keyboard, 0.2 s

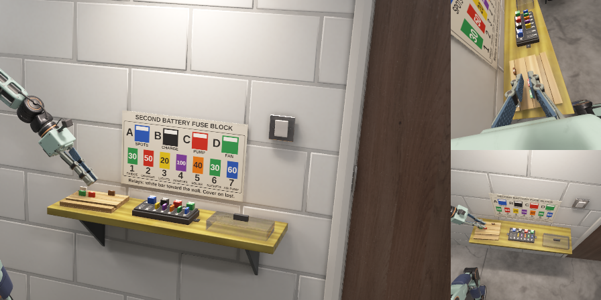R -395 539 1766, 69 71 -15, -22 1 -98, 15. Base. Camera 1355, 1 23 97, 100 -6 0

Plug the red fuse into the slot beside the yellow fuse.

> a2 f13 w1 e1
